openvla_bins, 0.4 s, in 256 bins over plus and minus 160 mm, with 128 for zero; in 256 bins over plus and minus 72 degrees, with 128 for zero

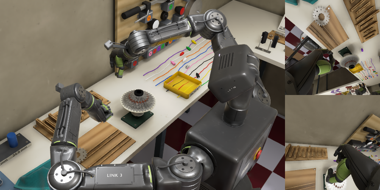R -113 -90 1354, -25 80 55, -36 -60 71, 29, tips 16 17 107, 16 77 108, 6 44 74, -10 40 66, -21 39 60. L -122 32 1283, 63 -29 72, 9 -90 -44, 0, tips 33 -78 94, 29 -110 121, 5 -40 64, -10 -38 59, -22 -38 55. Base. Camera 1067, 5 -77 -63

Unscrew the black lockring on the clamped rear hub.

164 145 164 119 169 146 78 128 128 128 128 128 128 128 128 128 128 128 128 128 128 128 128 128 128 128 128 128 0 128 128 128 128 128 128 128 128 128 128 128 128 128 128 128 128 128 128
